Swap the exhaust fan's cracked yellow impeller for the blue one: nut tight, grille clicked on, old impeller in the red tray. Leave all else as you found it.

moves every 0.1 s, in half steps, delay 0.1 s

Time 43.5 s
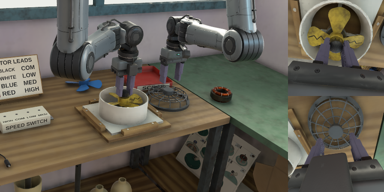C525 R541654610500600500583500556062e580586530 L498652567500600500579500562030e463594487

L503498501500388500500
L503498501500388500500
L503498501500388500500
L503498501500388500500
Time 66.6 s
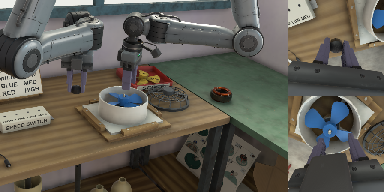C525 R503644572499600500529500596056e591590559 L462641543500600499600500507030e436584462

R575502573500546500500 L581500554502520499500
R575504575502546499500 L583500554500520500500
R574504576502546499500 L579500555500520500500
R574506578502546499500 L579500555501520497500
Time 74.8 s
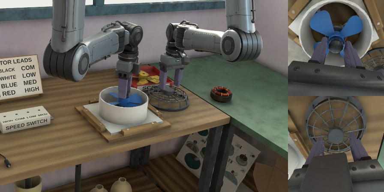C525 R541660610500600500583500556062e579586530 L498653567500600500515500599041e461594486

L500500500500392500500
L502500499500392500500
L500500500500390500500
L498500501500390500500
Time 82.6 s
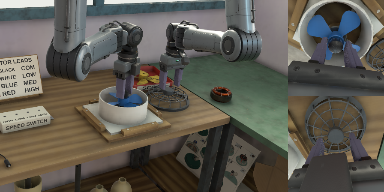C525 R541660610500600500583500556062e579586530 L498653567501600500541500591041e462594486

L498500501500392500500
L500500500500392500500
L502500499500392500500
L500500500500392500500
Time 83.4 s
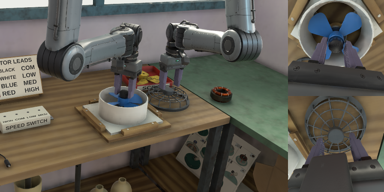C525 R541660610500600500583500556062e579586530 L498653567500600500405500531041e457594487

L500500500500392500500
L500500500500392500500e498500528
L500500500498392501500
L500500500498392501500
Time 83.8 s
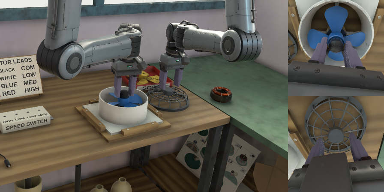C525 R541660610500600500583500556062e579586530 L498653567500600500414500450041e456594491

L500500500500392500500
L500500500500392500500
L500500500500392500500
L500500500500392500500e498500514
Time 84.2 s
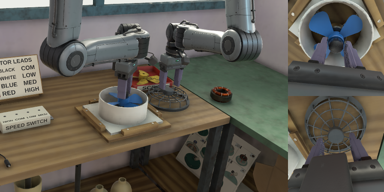C525 R541660610500600500583500556062e579586530 L498653567500600500479500402041e457594497

L500500500498392501500e497500504
L498500501498392501500e498498501
L498500501500390500500e500498500
L500500500500390500500e499500498
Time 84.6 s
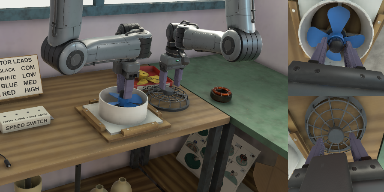C525 R541660610500600500583500556062e579586530 L498653567500600499559500419041e457594498

L502500499500398500460e500500500
L500500500500438500500
L500500500500480500500
hold
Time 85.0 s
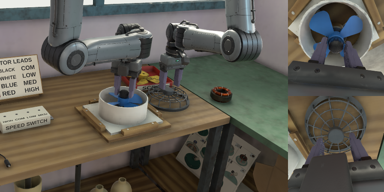C525 R541660610500600500583500556062e579586530 L498653567500600500596499473041e457594499

hold
hold
hold
hold
L500500500500546500500
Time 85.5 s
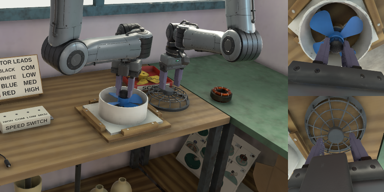C525 R541660610500600500583500556062e579586530 L498653567500600500597499476031e457594499

L500500500500592500500
L500500500500608500500
L498500501500610500500
L498500501500610500500
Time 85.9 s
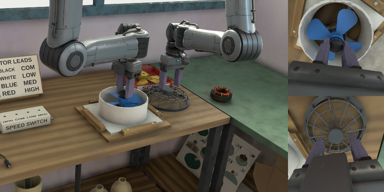C525 R541660610500600500583500556062e579586530 L498653567500600499570499428031e456594495

L498500501500608500500
L498500501500608500500
L498500501500610500500
L498500501500610500500
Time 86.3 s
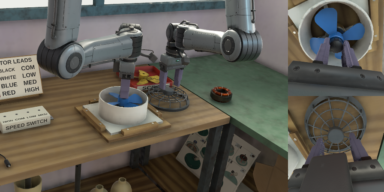C525 R541660610500600500583500556062e579586530 L498653567500600500494500400031e456594491

L499500503500610500500
L499500503500610500500
L499500503500608500500
L499500503500610500500
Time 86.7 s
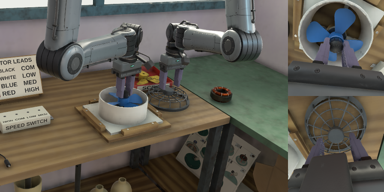C525 R541660610500600500583500556062e579586530 L498653567499600500428499431031e456594488

L499500503499610498500
L499500503499608498500
L499500503500608500500
L499500503500610500500
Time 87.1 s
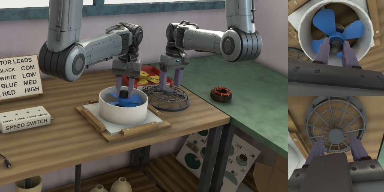C525 R541660610500600500583500556062e579586530 L498653567500600500402500517031e458594486

L501500502499610498500
L501500502499610498500
L501500502499610498500
L501500502499608498500
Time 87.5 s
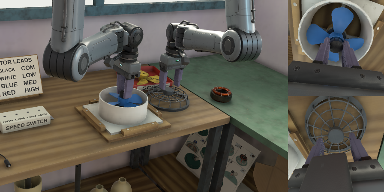C525 R541660610500600500583500556062e579586530 L498653567500600500448499585031e461594486

L501500502500608500500
L501500502500610500500
L501500502500610500500
L501500502500608500500e526500527
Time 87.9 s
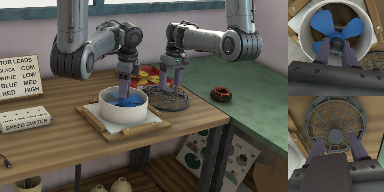C525 R541660610500600500583500556062e579586530 L498653567500600500528499596031e464594489

L501500502500608500500e523498525
L501500502500610500500e510498513
L500500500500610500500e502500504
L500500500500608500500e499500498
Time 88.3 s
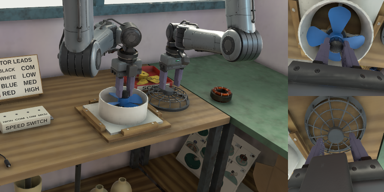C525 R541660610500600500583500556062e579586530 L498653567500600500590500543031e468594493

L500500500500608500500e500500500
L500500500500610500500e500500500
L498500501500602500511e500502500
L498500501500562500500
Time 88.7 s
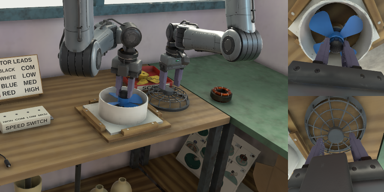C525 R541660610500600500583500556062e579586530 L498653567500600500592500462031e468594493

L498500501500520500500
L498500501500504500500
hold
hold
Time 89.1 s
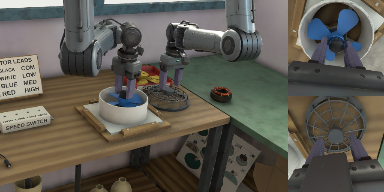C525 R541660610500600500583500556062e579586530 L498653567500600500578500437042e468594493

hold
hold
L502500499500452500500
L502500499500406500500
L499500498500392500500
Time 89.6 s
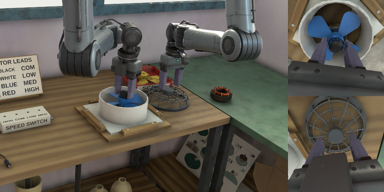C525 R541660610500600500583500556062e579586530 L498653567500600500591500459042e468594492

L500500500500392500500
L501500502500392500500
L501500502501392502500
L499500498501392502500
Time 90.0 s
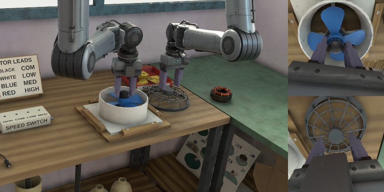C525 R541660610500600500583500556062e579586530 L498653567501600500592500540042e464594488

L498500501500392500500
L500500500500392500500
L500500500500392500500
L500500500500392500500
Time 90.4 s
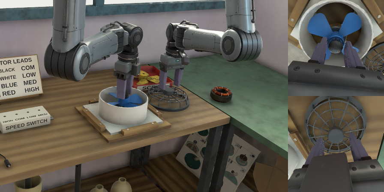C525 R541660610500600500583500556062e579586530 L498653567500600500532500595042e461594486

L500500500500392500500
L500500500501390502500
L500500500501390502500
L500500500500392500500
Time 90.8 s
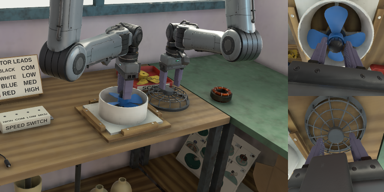C525 R541660610500600500583500556062e579586530 L498653567500600500450500587042e458594486

L500500500500392500500
L500500500500392500500
L498500501500392500500
L500500500500392500500
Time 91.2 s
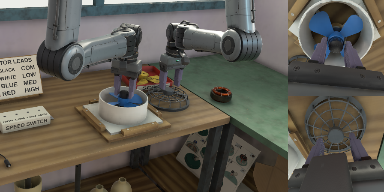C525 R541660610500600500583500556062e579586530 L498653567500600500402500521042e457594487

L501500502500392500500e499502525
L500500500500392500500
L500500500500392500500
L500500500498390501500
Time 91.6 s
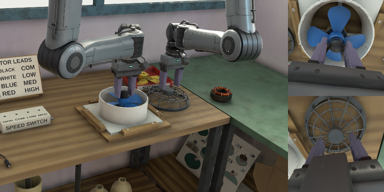C525 R541660610500600500583500556062e579586530 L498653567500600500419500441042e456594491

L500500500498390501500
L500500500500392500500
L500500500500394500500e502500519
L500500500500392500500e501500511
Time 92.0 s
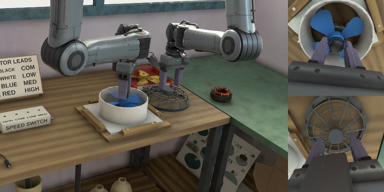C525 R541660610500600500583500556062e579586530 L498653567500600500490500400042e457594497

L500500500500392500500e499498503
L500500500498392501500e498498501
L500500500498392501500e500498500
L500500500500390500500e500500500
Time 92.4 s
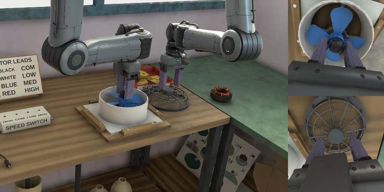C525 R541660610500600500583500556062e579586530 L498653567500600499567499426042e457594498

L500500500500398500460e500500500
L500500500500436500500
L500500500
hold
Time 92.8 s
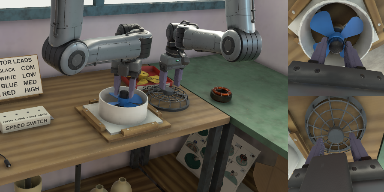C525 R541660610500600500583500556062e579586530 L498653567500600500597500476041e458594498

hold
hold
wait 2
L500500500500544500500
L500500500500588500500
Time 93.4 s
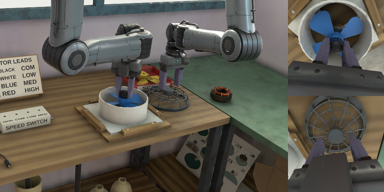C525 R541660610500600500583500556062e579586530 L498653567500600500596499471031e458594498

L500500500500602500500
L498500501500602500500
L498500501500604500500
L498500501500604500500
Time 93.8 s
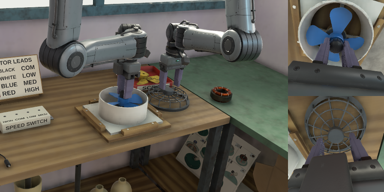C525 R541660610500600500583500556062e579586530 L498653567500600499549500413031e457594494

L498500501500604500500
L498500501500604500500
L496500502500604500500
L496500502500604500500
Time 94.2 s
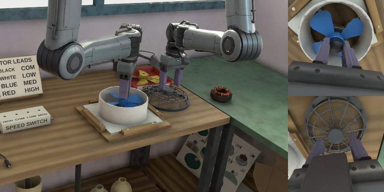C525 R541660610500600500583500556062e579586530 L498653567500600500471499404031e456594490

L497500504500602500500
L497500504500602500500
L497500504500602500500
L497500504500602500500
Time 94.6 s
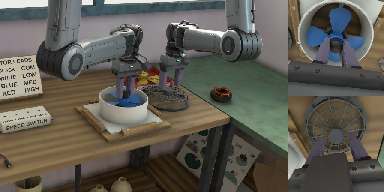C525 R541660610500600500583500556062e579586530 L498653567499600500417499445031e457594487

L500502504499604498500
L500502504499604498500
L500502504500604500500
L499502503500602500500
